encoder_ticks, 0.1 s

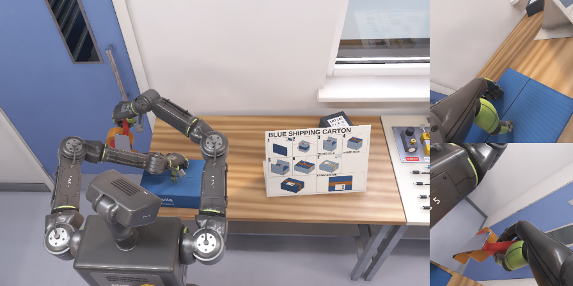R joints 103 4 -88 62 114 -53 -37, 555 148 1175, 24 15 -96, 3 99 17, 17, tips 15 31 124, 21 63 125, 4 63 125, -13 59 122, -28 60 109. L joints 99 13 -118 100 52 -51 85, 489 -42 938, 0 -1 -100, -91 41 0, 60, tips 14 -8 124, 21 -83 125, 4 -82 125, -13 -85 122, -28 -87 109. Torso joints 469. Base. Camera -432 -346 2331, 61 9 -79, 6 -100 -7
3221,2097,1052,2751,3346,1449,1627,17,15,31,124,21,63,125,4,63,125,-13,59,122,-28,60,109,3175,2194,703,3190,2638,1471,3010,60,14,-8,124,21,-83,125,4,-82,125,-13,-85,122,-28,-87,109,469,0,0,2048

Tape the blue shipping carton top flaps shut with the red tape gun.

3247,2062,1018,2778,3339,1477,1693,2,18,54,116,20,49,120,4,56,122,-13,59,122,-28,60,109,3164,2193,697,3189,2622,1471,3020,59,15,-11,125,21,-84,125,4,-84,126,-12,-84,122,-27,-86,109,469,0,0,2048
